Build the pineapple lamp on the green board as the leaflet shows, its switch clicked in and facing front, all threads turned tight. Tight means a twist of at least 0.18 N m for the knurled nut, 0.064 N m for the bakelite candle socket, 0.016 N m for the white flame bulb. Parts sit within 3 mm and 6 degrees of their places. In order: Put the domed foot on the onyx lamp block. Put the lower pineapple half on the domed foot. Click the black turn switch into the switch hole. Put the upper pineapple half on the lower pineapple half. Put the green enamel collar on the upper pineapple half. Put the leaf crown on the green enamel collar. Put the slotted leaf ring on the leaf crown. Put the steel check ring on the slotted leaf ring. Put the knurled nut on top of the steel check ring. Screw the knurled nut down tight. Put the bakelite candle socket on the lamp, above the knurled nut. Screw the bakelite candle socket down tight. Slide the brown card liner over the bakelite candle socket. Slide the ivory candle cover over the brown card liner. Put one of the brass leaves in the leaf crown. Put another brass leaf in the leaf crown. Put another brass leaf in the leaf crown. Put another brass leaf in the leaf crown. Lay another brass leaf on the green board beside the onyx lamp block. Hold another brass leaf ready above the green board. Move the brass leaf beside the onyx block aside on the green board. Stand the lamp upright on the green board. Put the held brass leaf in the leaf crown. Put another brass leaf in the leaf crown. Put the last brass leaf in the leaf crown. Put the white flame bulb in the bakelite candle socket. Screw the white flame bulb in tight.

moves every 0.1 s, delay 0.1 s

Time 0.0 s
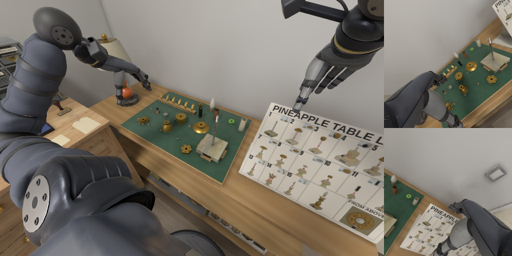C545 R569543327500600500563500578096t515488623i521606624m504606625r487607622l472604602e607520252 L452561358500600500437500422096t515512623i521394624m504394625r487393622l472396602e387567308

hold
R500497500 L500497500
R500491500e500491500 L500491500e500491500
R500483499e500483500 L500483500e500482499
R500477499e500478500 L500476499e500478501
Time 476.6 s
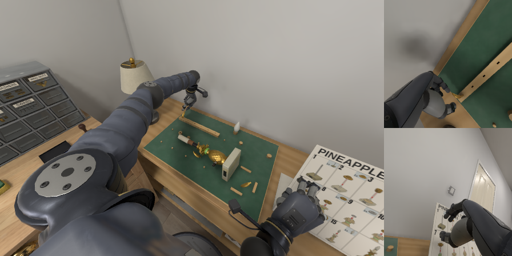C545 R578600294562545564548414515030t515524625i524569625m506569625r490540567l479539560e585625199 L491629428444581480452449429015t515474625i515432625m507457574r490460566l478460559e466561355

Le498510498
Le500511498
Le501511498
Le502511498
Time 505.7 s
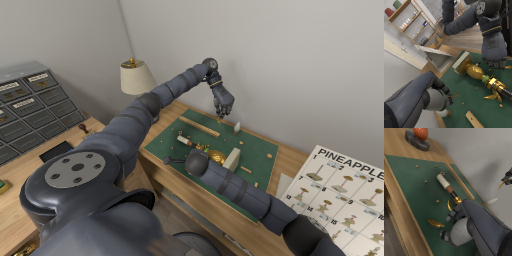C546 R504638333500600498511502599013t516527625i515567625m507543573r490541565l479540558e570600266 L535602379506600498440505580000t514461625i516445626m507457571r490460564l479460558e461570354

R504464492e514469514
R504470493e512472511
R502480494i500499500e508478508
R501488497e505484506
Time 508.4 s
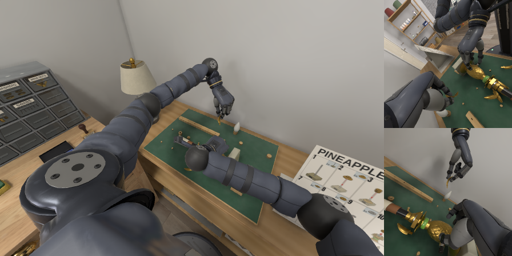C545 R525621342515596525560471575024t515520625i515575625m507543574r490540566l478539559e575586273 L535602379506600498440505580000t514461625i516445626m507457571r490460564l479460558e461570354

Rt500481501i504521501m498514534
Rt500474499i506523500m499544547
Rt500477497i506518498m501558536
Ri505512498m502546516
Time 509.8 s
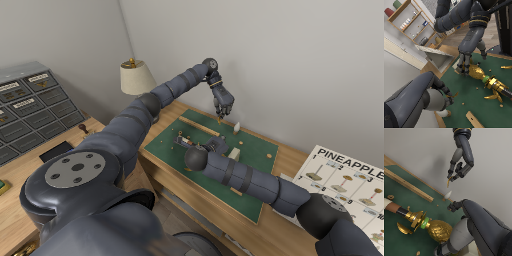C545 R525623342517596523560471575090t515495624i524599625m506602625r490540566l478539559e574587273 L535602379506600498440505580000t514461625i516445626m507457571r490460564l479460558e461570354

R501516505496500496500t500506500i500495500m500489500e489512498
R501517504497500496500i500498500m500495500e490510498
R502515504498500497500t500505500i500498500m500499500e493506499
R503513503498500497500t500501500i500499500m500499500e495506498
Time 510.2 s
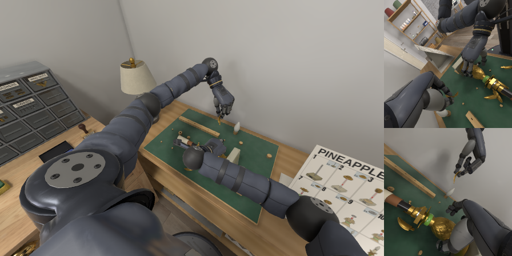C545 R526630344522596518559472576070t515504624i524589625m506590625r490540566l478539559e570590273 L535602379506600498440505580000t514461625i516445626m507457571r490460564l479460558e461570354

R503512502498500497500e495507497
R502511501e496508496
R502508500499500499500e497508496
R502505500e498506497
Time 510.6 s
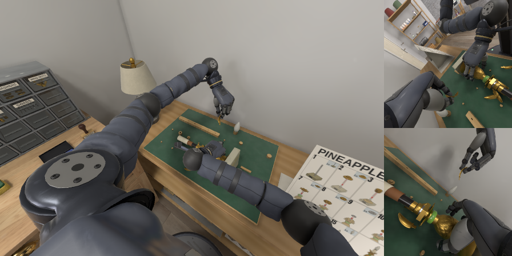C545 R527635345525595516558472577069t515505624i524589625m506589625r490540566l478539559e567593271 L535602379506600498440505580000t514461625i516445626m507457571r490460564l479460558e461570354

hold
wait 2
Rt500506500i500494500m500495500
hold
Rt500506500i500494500m500495500
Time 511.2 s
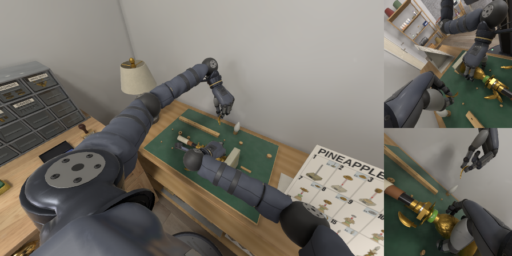C545 R528635345526595515558472577066t515506624i524587625m506588625r490540566l478539559e567594271 L535602379506600498440505580000t514461625i516445626m507457571r490460564l479460558e461570354

Rt500505500i500495500m500495500
Rt500505500i500495500m500495500
Rt500504500i500495500m500495500
Rt500500501i501500500m501500500
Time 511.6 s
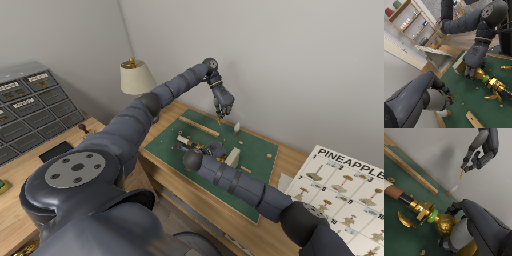C545 R528635345526595515558472577053t515513624i524580625m506582625r490540566l478539559e567594271 L535602379506600498440505580000t514461625i516445626m507457571r490460564l479460558e461570354

Rt501513499i500494500m500494499r500500499
Rt502528495i499488498m500487497r500500497l501500498
Rt503538489i498482496m499482495
Rt503536490m499482495r500500497l501501497
Rt503537489i498481496m499480495r500500497
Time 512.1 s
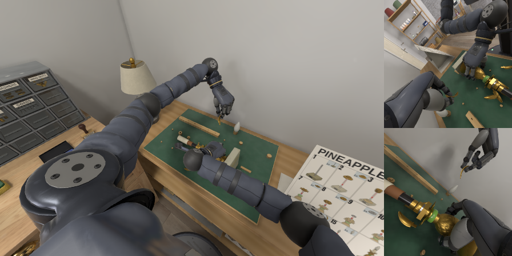C545 R528636345526595515558472577049t515515624i524578625m506581625r490540563l479539558e567594271 L535602379506600498440505580000t514461625i516445626m507457571r490460564l479460558e461570354

Rt503537489l501500498
Rr500500497l500500498
hold
Rr500501497l500500498
hold
R500498499r500501498l500501498
hold
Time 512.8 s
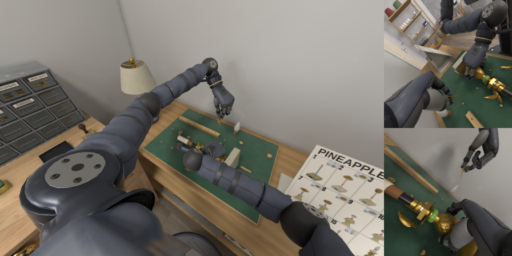C546 R528636345526595515558472577048t515516624i524578625m506580625r490541558l479540553e567594271 L535602379506600498440505580000t514461625i516445626m507457571r490460564l479460558e461570354

hold
R501497499501500501500r500501499l500501499
R501496498502500502500
R502494497503500504500
R503491496505500506500r499501499
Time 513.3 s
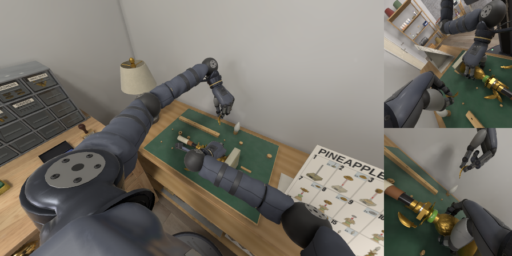C546 R528635344524596516558473577048t515515625i524578625m506580625r490542556l478541551e568595270 L535602379506600498440505580000t514461625i516445626m507457571r490460564l479460558e461570354

R504489495506500508500
R504489494507500509500
R505488493508500510500
R506486492509499510500
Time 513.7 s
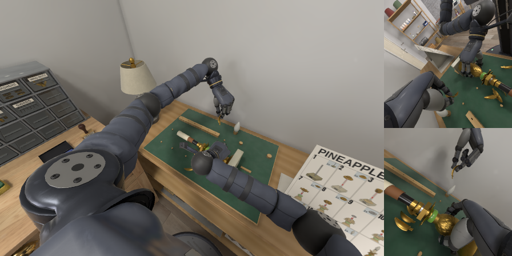C546 R529632343512596525561473574048t515515625i524578625m506581625r490542556l478542551e574597267 L535602379506600498440505580000t514461625i516445626m507457571r490460564l479460558e461570354

R507485492509499511500
R507487492509500511500e520505485
R506489492509500511500e519505484
R506489492508500511500e518506482
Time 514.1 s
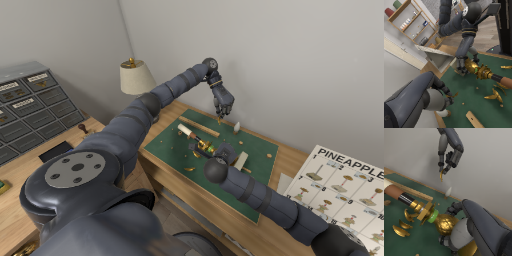C546 R532627341496593537565474572048t514516624i524578625m506581626r490542556l478542551e583599260 L535602379506600498440505580000t514461625i516445626m507457571r490460564l479460558e461570354

R507490492508500510500e516506482
R507492492508499509500e515506482
R505493494506499507500e511505486
R503494495504500505500e507503491
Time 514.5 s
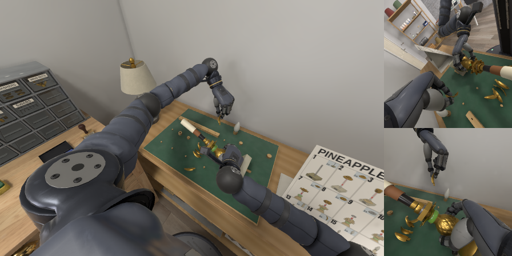C546 R534624338482586547568476570048t513516624i524577625m505581626r490542556l478542551e590602252 L535602379506600498440505580000t514461625i516445626m507457571r490460564l479460558e461570354

R501496497e504501495
R501497498502500501500t507537489r500501500e502500497
Re501500499
hold
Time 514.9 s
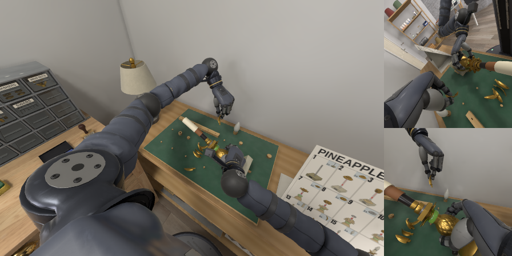C546 R535624337479584550569477569048t513516624i524577625m505581626r490543556l478542551e593603249 L535602379506600498440505580000t514461625i516445626m507457571r490460564l479460558e461570354

hold
hold
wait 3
R500496498501501501500
R502494496502500503500t508537489
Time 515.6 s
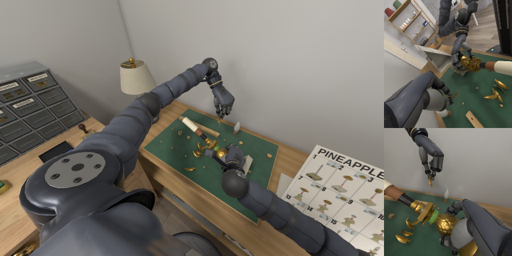C546 R535624337479584550568477569048t513516624i524577625m505581626r490543556l478542551e593603249 L535602379506600498440505580000t514461625i516445626m507457571r490460564l479460558e461570354

R505494495504500506500
R507494493506500508500
R509493492507500509500
R510493491508500511500e513505476
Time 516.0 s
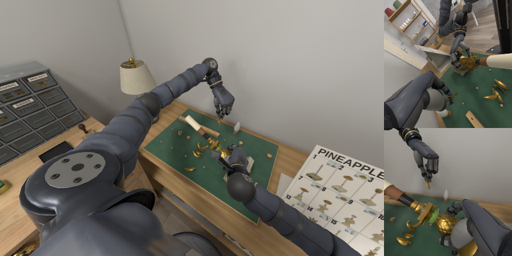C546 R537622336472579554570479568048t513516624i524577625m505581626r490543556l478542551e596605244 L535602379506600498440505580000t514461625i516445626m507457571r490460564l479460558e461570354

R511493490509500512500e513504474
R511494490509500512500e511505472
R512495490508500511500e509506471
R512496490508500511500e508506471
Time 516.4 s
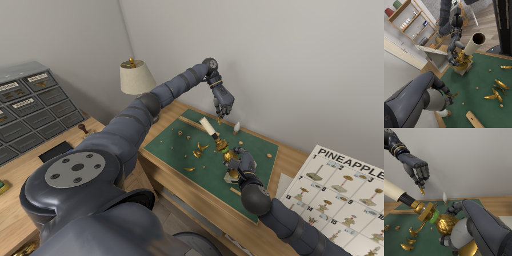C546 R541620333459566563573483566047t514516624i524577625m505581626r490543556l478542551e601607232 L535602379506600498440505580000t514461625i516445626m507457571r490460564l479460558e461570354

R512498491508500512500e506505471
R511498491509500512500e504506471
R511498490509500512500i497483497m501480494e502506472
R510500490508500512500t503536488i497482497m501477493e499507472
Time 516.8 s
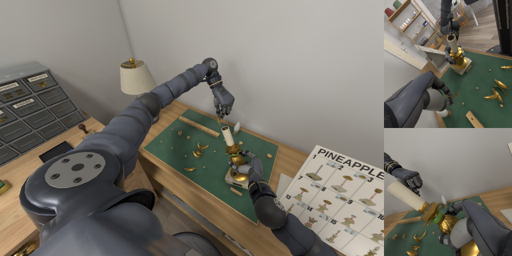C545 R547618330449550570576487564041t518520624i524573625m505579625r490543556l478542551e604610220 L535602379506600498440505580000t514461625i516445626m507457571r490460564l479460558e461570354

R508500491507500512500t501535487i498482496m500476492e496508473
R505500491508499512500t498533488m500476492e492510474
R503499490508499512500e490511475
R503500490507500512500e486512477
